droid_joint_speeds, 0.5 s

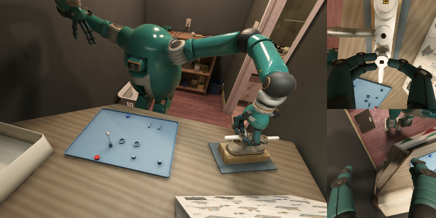R joints 113 89 -46 126 133 -111 -14, 291 -241 310, 0 1 -100, 0 100 1, 126, tips 0 -75 146, 12 74 147, -12 74 147. L joints 81 121 -82 82 -64 83 18, 297 664 131, -4 -4 -100, 77 64 -6, 20, tips 0 20 129, 12 -17 131, -12 -16 131. Torso joints 448. Base. Camera 783 593 545, -67 -39 -63, -55 83 7

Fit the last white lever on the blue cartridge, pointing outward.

[0.01, -0.01, 0.00, 0.00, 0.00, 0.00, 0.01, 0.00, 0.000, 0.000, 0.000, 0.000, 0.000, 0.000, 0.000, 0.000, 0.000, -0.01, -0.01, -0.02, 0.00, 0.01, -0.03, -0.01, 0.96, 0.000, -0.006, -0.004, 0.000, 0.004, -0.003, 0.000, 0.004, -0.003, -0.001, 0.000, 0.000, 0.000]
